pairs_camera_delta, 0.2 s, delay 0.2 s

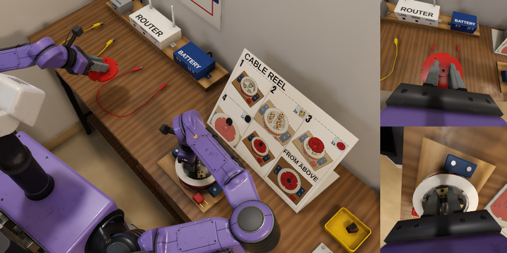R 6 116 1182, 4 55 83, 34 -79 51, 23. L -293 -204 1244, 57 2 82, 63 63 -45, 25. Camera 1089, -4 -55 -83

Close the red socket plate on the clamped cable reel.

R: position x=+0 y=+0 z=+0 rotation rx=+0.0 ry=-0.1 rz=+0.0 grip=+10 | L: position x=+13 y=+11 z=-5 rotation rx=-0.3 ry=+0.5 rz=+1.5 grip=-24
